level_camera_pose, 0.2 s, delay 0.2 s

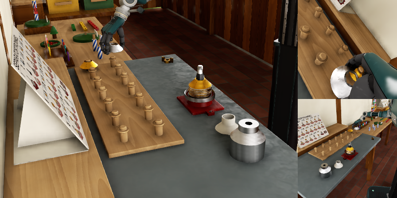R -173 515 1652, -3 100 -1, -71 -3 -70, 73, tips 15 3 124, 24 91 125, 6 90 125, -10 40 64, -21 39 57. Base. Camera 615, -2 42 91, 100 4 0
R457629663497600499429497430073t500500500i500500500m500500500r500500500l500500500 B500500500

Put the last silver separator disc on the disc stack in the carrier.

R472622645499600498430498429070t500501500i500499500m500499500
